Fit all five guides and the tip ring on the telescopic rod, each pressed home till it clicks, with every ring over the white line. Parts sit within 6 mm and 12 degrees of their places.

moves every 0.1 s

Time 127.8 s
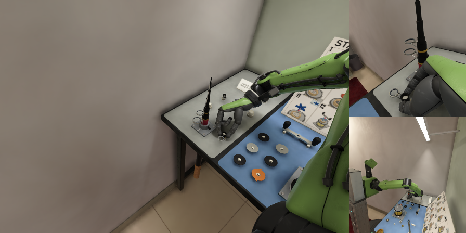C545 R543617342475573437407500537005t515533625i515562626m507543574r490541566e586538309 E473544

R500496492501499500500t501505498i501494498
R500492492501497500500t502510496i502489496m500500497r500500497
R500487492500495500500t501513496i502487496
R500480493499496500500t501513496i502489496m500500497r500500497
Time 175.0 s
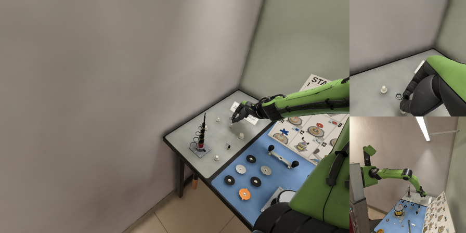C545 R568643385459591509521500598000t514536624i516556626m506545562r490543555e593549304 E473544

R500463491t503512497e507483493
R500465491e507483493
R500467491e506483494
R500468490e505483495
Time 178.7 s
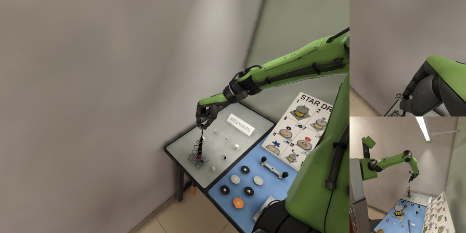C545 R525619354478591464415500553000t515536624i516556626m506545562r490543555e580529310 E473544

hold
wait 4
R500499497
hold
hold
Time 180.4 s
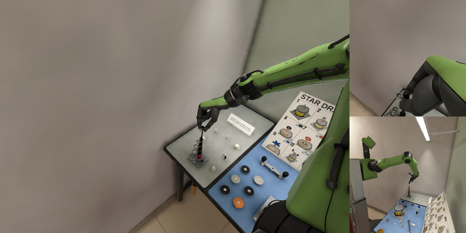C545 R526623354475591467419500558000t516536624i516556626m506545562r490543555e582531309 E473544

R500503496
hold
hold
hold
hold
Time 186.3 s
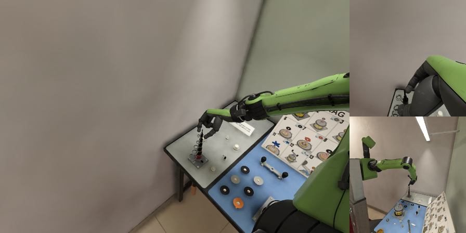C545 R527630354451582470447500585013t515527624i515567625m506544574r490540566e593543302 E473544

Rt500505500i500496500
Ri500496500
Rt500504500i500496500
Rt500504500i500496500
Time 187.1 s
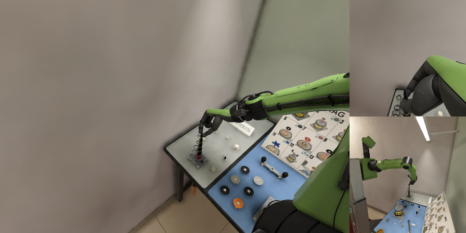C545 R527630354451582470447500585000t515537624i516558626m506544574r490540566e593543302 E473544

Rt500505500i500500499
R499499497t500503498i500496498
Rt501506497i501492497m500500497r500500498
Rr500500497
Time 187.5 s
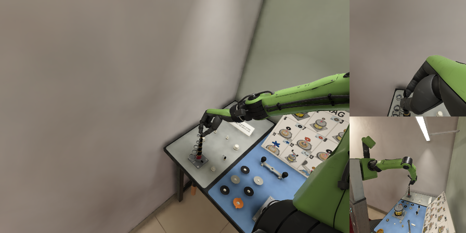C545 R527630354451582470448500585000t515539624i516557625m506544574r490540566e593543302 E473544

Rt501507498i502492498m500500497r500500497
Rt500503499i501496499m500500497r500500497
Rm500500497r500500497
Rm500500497
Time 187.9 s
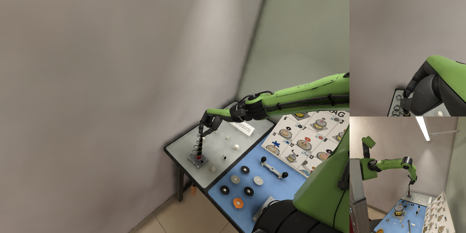C545 R527630354451582470448500585000t515539624i517556625m506544569r490540561e593543302 E473544

Rm500500497r500501498
hold
hold
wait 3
R499499497501497498500t501505499i501494498r500501500
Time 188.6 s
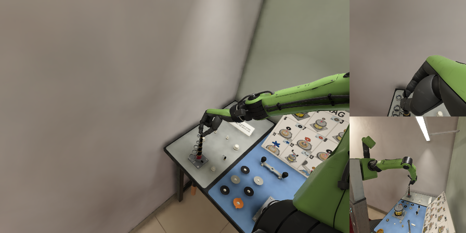C545 R527630354452582470447500585000t515539624i517556625m507544567r490541560e593543302 E473544

R499499497502495496500t501506498i501493497m500500499r500501499
R498499497504493495500r500501498
R498499497505492494500t501508497i501491497m500501498
R498499497504492494500t500506498i500494498r500501498
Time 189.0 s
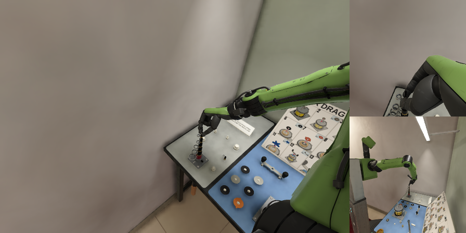C545 R527630354460587470440500580000t516539624i517555625m507544565r490542558e590540305 E473544

R499500497503493495500t500507498i500493498m500500498
R499500497502496497500t500509497i501491497
Rt501511496i502489496m500500499
Rt501513496i502488496r500500499
Rt501514495i502487495
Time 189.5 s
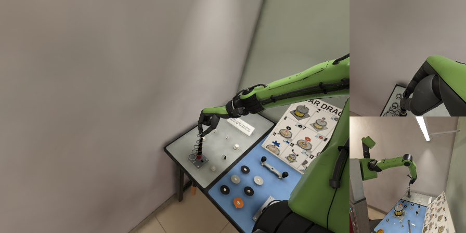C545 R527630355466589470435500576000t516539624i516555625m507545564r490543557e587537307 E473544

R500500497500500500500t501516494i503485494m500500499
hold
Rt501512496i502489496
Rt500504499i499496499
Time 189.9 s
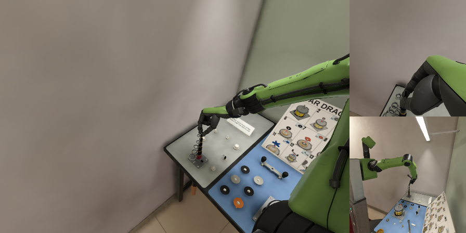C545 R527630355466589470435500576000t516539624i518555625m507545563r490543556e587537307 E473544

R499500496t500499500i499501500m500500501
Rt500498500i499502500
Rt500497500i499503500
Rt500496500i499504500
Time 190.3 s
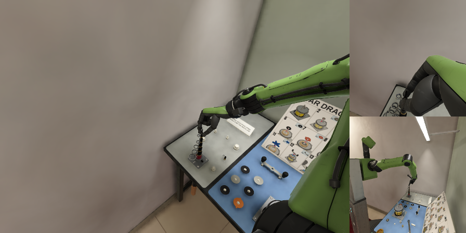C545 R527630355466589470434500576000t516537624i516557625m507545564r490543556e587537307 E473544

Rt499486500i498513500m500501503r500498504
Rt499482500i499519499m500499507r500497506
Rt499487500i499513500m500499504r500498508
Ri500505500m500497505
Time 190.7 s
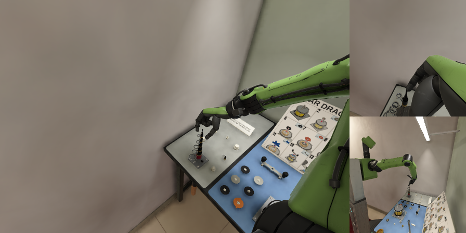C545 R527630354466589470435500576024t515521624i515574625m507544569r490540562e587537307 E473544

Rt500499500m500499505r500500504
hold
hold
hold
hold
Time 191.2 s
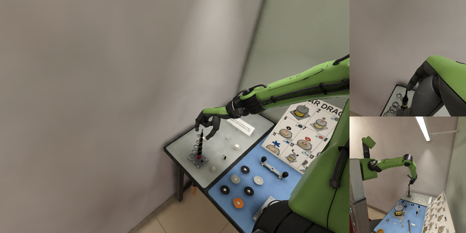C545 R527630354466589470435500576024t515520624i515574625m507543574r490540566e587537307 E473544

hold
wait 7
R501497496500497500500
R502496495500494500500
R503494494500491500500
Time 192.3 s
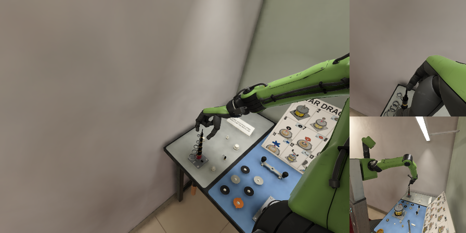C545 R527630354467589468430500572024t515520624i515574625m507543574r490540566e587537307 E473544

R503493494500490500500
R502495494500493500500
R501498494500496500500
hold
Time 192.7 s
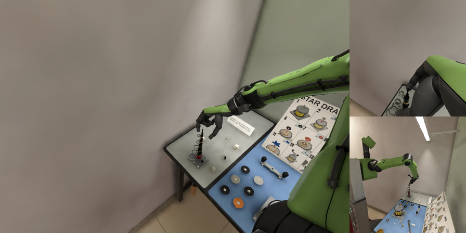C545 R528629353470589466424500565024t515520624i515574625m507543574r490540566e586536307 E473544

R500499496500500500500
R500501496500502500500
R499504496500503500500
R499505495500504500500
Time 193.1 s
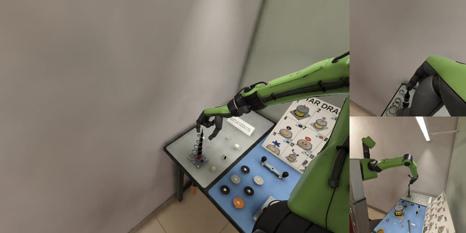C545 R528630353469589466426500567024t515520624i515574625m507543574r490540566e586537307 E473544

R499504495500504499500
R498502493500502499500
R497500492500499500500
R497499493
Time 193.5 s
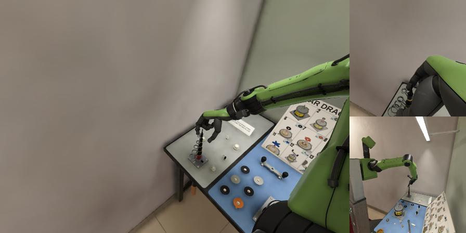C545 R528631351469589467427500568024t515520624i515574625m507543574r490540566e587538307 E473544

R499498497
R500495502
R501491506500502500500
R501491508500504500500
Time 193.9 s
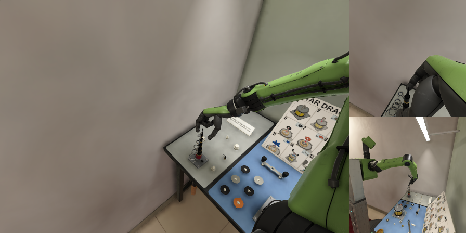C545 R528629353468589467428500570024t515520624i515574625m507543574r490540566e587537307 E473544

R502493507501505499500
R501496502
R500497499500501500500
R500498497
hold
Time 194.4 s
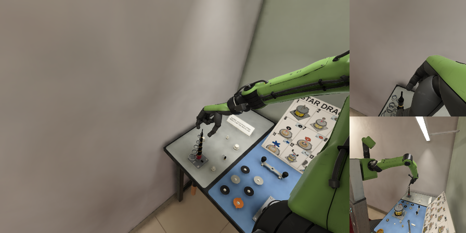C545 R528628356467589469431500572024t515520624i515574625m507543574r490540566e586536307 E473544

Rt500504500i500496500
R499499495500502501500i500495500
R498500495499504501500t500505499i500495499
R498501494498505501500t500502500i500498500
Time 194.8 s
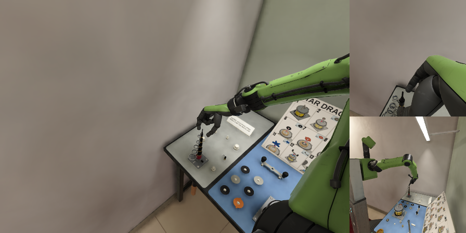C545 R528629355465588469433500575017t515524624i515569625m507543574r490540566e587537306 E473544

R497501494498505502500t500503500i500496500
R497501494499505502500
R498500495499504502500t500503500i500496500
R499500496499503501500t500503500
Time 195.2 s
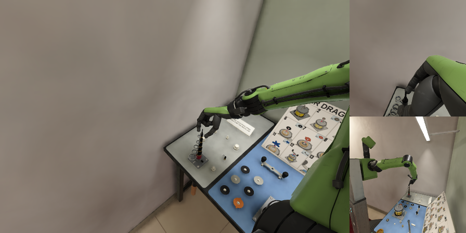C545 R527630354460586469438500579013t515527624i515566625m507543574r490540566e589539305 E473544

R499499497i500497500
Rt500509498i501491498m500500498r500500498
Rt500501500i500499500m499500500r500500501
Rt501505499i501495499m500500499r500500499
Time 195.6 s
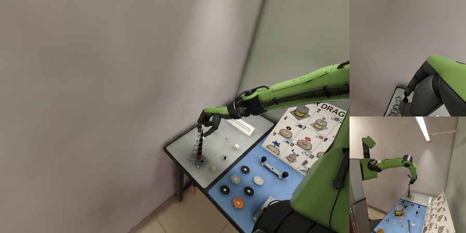C545 R527630354460586469439500579005t515532623i516561625m506543573r490540565e589539305 E473544

Rt500500501i500499501m500500502r500500501
Rt500501501
Rt500501501i500498501
Rt499503500i500496500
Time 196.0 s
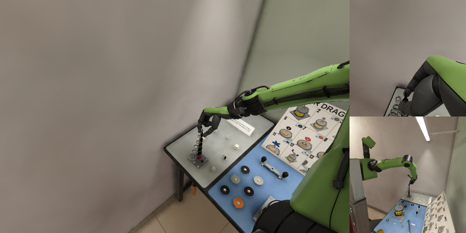C545 R527630354460586469439500579002t515533624i516558626m507543575r490540566e589539305 E473544

Rt499504500i500495500
Rt500504500i501495500
Rt500504500i500499500
Rt500504500i500500499
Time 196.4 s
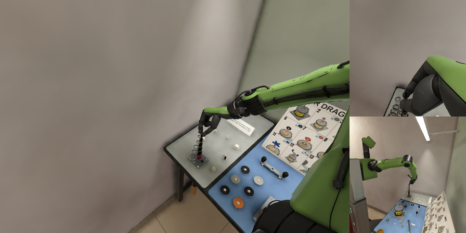C545 R527630354460586469439500579000t515537624i516556626m507543575r490540566e589539305 E473544

Rt500501500i500496499
Rt501505498i502491498m500500498r500500499
Rt501509497i502487496m500500497r500500497
Rt501509497m500500497
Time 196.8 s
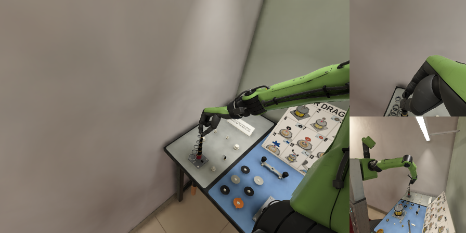C545 R527630354460586469439500579000t515538624i516554626m507543572r490540564e589539305 E473544

Rt501510497i502488496m500500497r500500497
Rt501511496m500500497r500500497
Ri502487495m500500497
Rm500500497r500500497
Rm500500497
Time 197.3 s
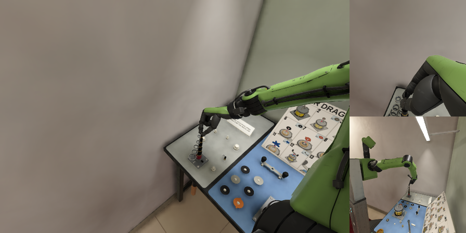C545 R527630354460586469439500579000t515538624i516554626m507543568r490540560e589539305 E473544

Rm500500497r500501497
hold
Rm500500497r500501498
hold
Rm500501498r500501499
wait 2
R500500497t502515495i503483493m500501500r499501500
R500501497500501499500t502516494i503482492
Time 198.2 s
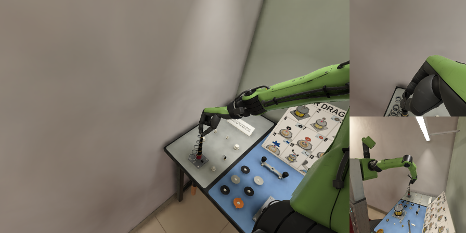C545 R527630354460587470439500579000t515538624i516554626m507544563r490542556e590539305 E473544

R500503497500502499500
R500504497500503500500
R500503499501503500500
R500503500501502499500i495491496
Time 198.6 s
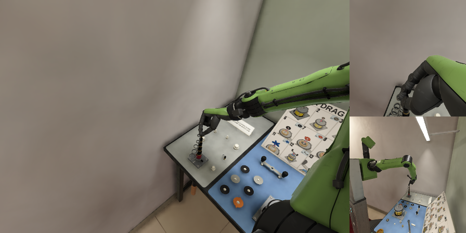C545 R526630355459587471441500581000t516541623i524546623m507545563r489543556e590540306 E473544

R501503500
Ri497489495
hold
R505504501500501500500
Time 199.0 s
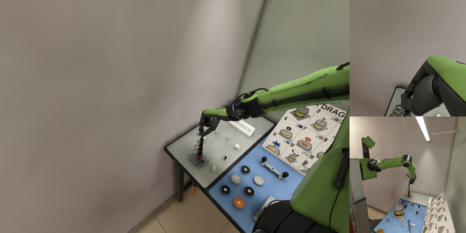C545 R526631354460587471442500581000t514539623i518546623m507545563r489543556e591540306 E473544

R505504501
hold
Rt501511496i501492496
R505501501500499500500t500504499i500497499
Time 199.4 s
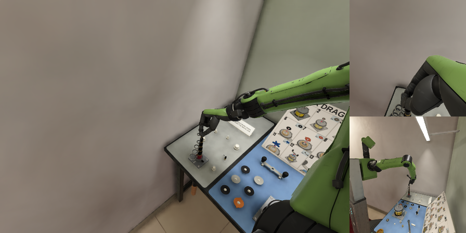C545 R526631354460587471442500581000t515540623i518546623m507545563r489543556e590540306 E473544

R505499501500497500500t500499500i500501500
R505497502501496500500t500497500i500502500
R504496502501497500500t499496500i500503500
R504496501501498500500t499495500i499504500
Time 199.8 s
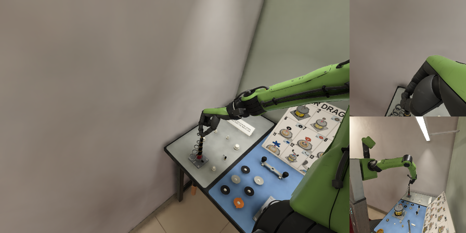C545 R526630354461587469438500578000t515538623i518550624m507545563r489543556e589539306 E473544

Rt500487501i498517501m500499505r500498504
Rt500484501i498525500m500499503r501497506
Ri498525499m500499507r501498507
Ri498515499m500500504r500499505
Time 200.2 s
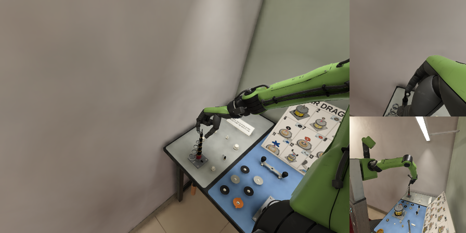C545 R527629354461587469437500578021t515523624i515573624m507544568r490540562e589539305 E473544

R498498497i499503500m500500506r500500504
Ri500496501
Rt500499500i500495501
Rm499500501
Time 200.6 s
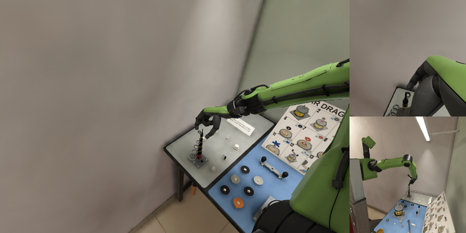C545 R527629354462587469437500578024t515521624i515575625m507544573r490540566e589538306 E473544

R500499497
Rm500500501
Ri500499500
hold
R502499497500498500500
R505498496500496500500
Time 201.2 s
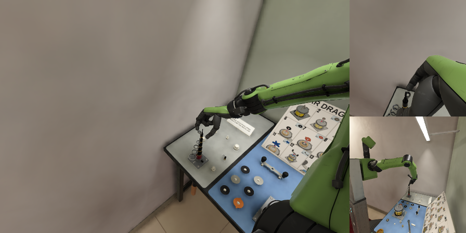C545 R527629355462587469436500577023t515520624i515573625m507544574r490540566e589539306 E473544

R508497495500492500500
R511496495500490499500
R512495494500489499500
R511495494500491500500
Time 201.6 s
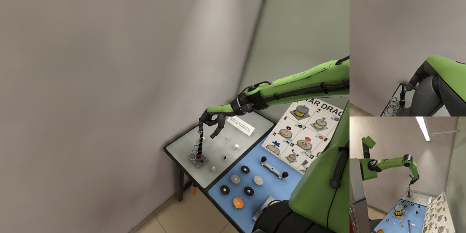C545 R531629354467587464427500568023t515520624i515573625m507544574r490540566e588538306 E473544

R508497494500495500500
R505499493
hold
R500499494
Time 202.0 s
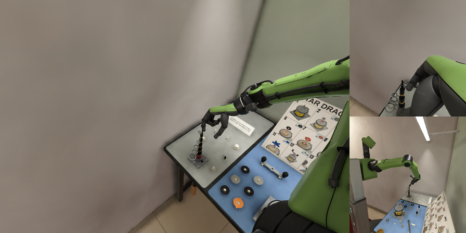C545 R534629353468587462424500564023t515520624i515573625m507544574r490540566e588539306 E473544

R500500494500502499500
R500502494500503500500
R499504495500505500500
R497503495500506500500
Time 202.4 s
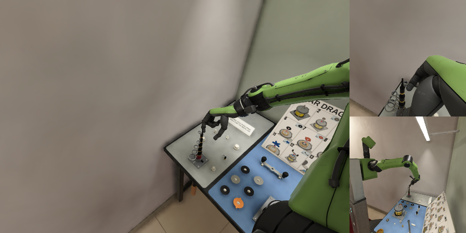C545 R533631353466587464426500568023t515520624i515573625m507544574r490540566e589540306 E473544

R495500496500505500500
R493499496500505500500
R492498495500504500500
R492498494500503500500
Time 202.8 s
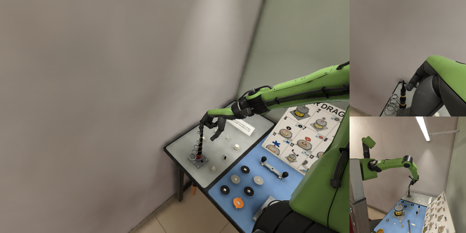C545 R531631353464587466431500573023t515520624i515573625m507544574r490540566e589540305 E473544

R492498493
R492499492
R493499491501499500500
R496499492501498500500
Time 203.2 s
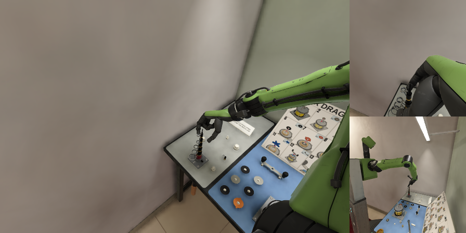C545 R528631351464587467432500573023t515520624i515573625m507544574r490540566e589540305 E473544

R498498494500498500500
hold
R500495501500501500500
R502492506500502500500
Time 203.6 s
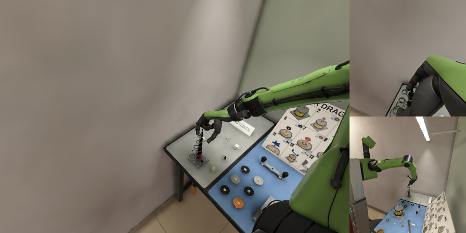C545 R527631351464587466431500573023t515520624i515573625m507544574r490540566e589539306 E473544

R503491509500503499500
R504493508500504499500
R502495504500503500500
R501497499
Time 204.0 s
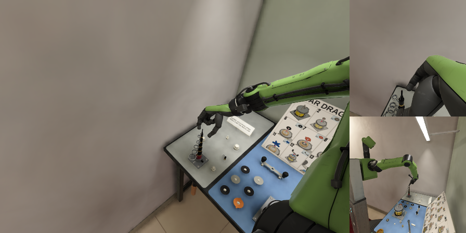C545 R529629355463587468434500575023t515520624i515573625m507544574r490540566e588538306 E473544

hold
hold
R500499497500501500500t500504500i500497500
R500498498i500496500
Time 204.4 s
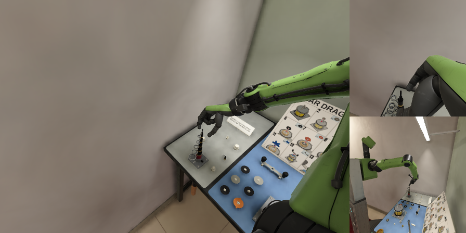C545 R529629356462587468435500576021t515522624i515572625m507544574r490540566e588538306 E473544

R500498498500501500500t500504500i500496500
R500498497t500504500i500496500
Rt500504500i500496500
Rt500504500i500496500
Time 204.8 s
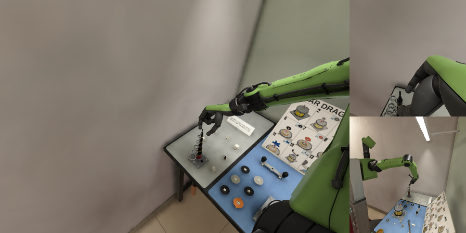C545 R529628356462587468436500577014t515527624i515567625m507544574r490540566e588538306 E473544

Rt500504500i500496500
Rt500504500i500496500
Rt500504500i500496500
Rt500504500i500496500
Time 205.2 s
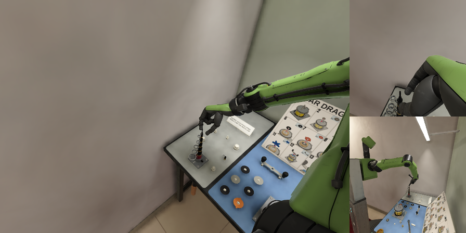C545 R529628356462587468436500577007t515531624i515563625m507544574r490540566e588538306 E473544

Rt500504500i501496500
Rt500504500i501496500
Rt500504500i501496500
Rt500504500i500496500
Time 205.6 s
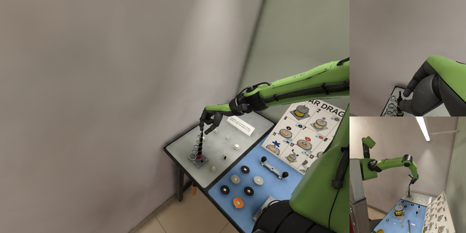C545 R529628356462587468436500577000t515536624i516558625m507544574r490540566e588538306 E473544

Rt500504500i500496500
Rt500504500i500496500
Rt500505500i501495500
Rt500502500
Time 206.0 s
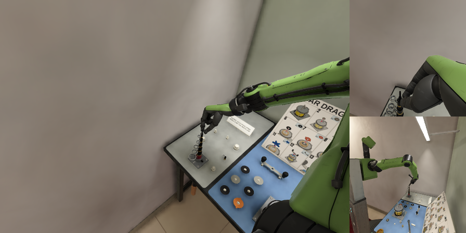C545 R529628356462587468436500577000t515541625i517554626m506544574r490540566e588538306 E473544

Rt500506498i501494498m500500499r500500499
Rt501511496i502489496m500500497r500500497
Rt501509497i501492497
R499499496t500505499i500496499m500500497r500500497
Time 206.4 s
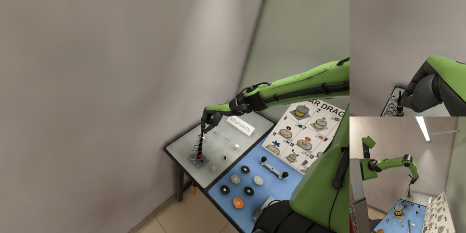C545 R529628356462587468436500577000t515542624i517552625m507544572r490540563e588538306 E473544

R498499495500501500500t500504499m500500497r500500497
R497500495m500500497r500501498
R497499495500501500500
Rt501506498i501494498
